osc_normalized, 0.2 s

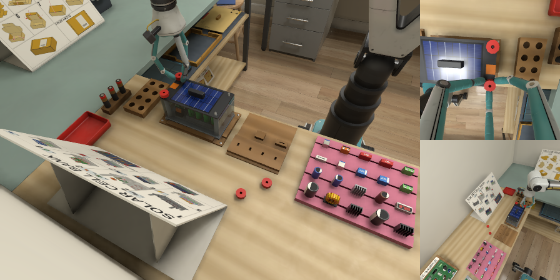R 386 -531 932, 0 1 -100, -47 -88 0, 23, tips 0 -19 199, 15 8 199, -17 8 199. Base. Camera 872 -144 1409, -52 -32 -79, -45 89 -7

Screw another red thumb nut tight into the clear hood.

[0.000, 0.000, -0.003, 0.001, 0.000, 0.695, 0.68, 0.000, -0.021, 0.001, 0.025, 0.020, 0.002, -0.022, 0.019, 0.002, 0.000, 0.000, 0.000]
